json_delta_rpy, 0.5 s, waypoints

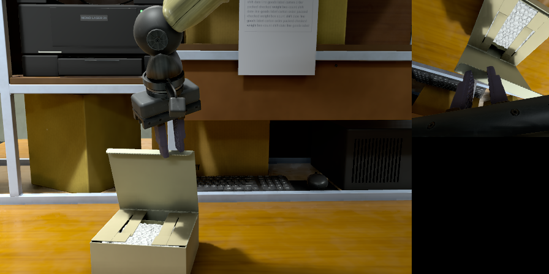R 615 326 236, 35 -22 -91, -4 97 -25, 22. Camera -57 581 388, 88 -43 -18, -44 -90 0

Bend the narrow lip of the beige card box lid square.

{"arm": {"position": {"x": 4.2, "y": -4.4, "z": -1.6}, "rotation": {"roll": 0.0, "pitch": -0.1, "yaw": 0.1}}}
